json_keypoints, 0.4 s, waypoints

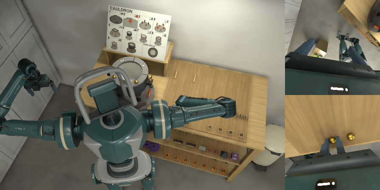R 252 -372 24, -1 0 -100, -39 -92 1, 22. L 299 364 403, 0 0 -100, 0 -100 0, 110. Base. Camera -483 -111 1469, 55 -3 -84, -10 -99 -4
{"right": {"points": [253.2, -371.7, 143.9, 260.2, -352.7, 23.8, 244.1, -391.1, 24.0]}, "left": {"points": [298.7, 363.6, 522.7, 298.8, 298.5, 402.7, 298.6, 428.5, 402.7]}, "base": [0.0, 0.0, 0.000]}

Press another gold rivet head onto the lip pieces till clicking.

{"right": {"points": [253.7, -371.3, 154.4, 256.6, -362.3, 34.4, 248.9, -380.8, 34.5]}}
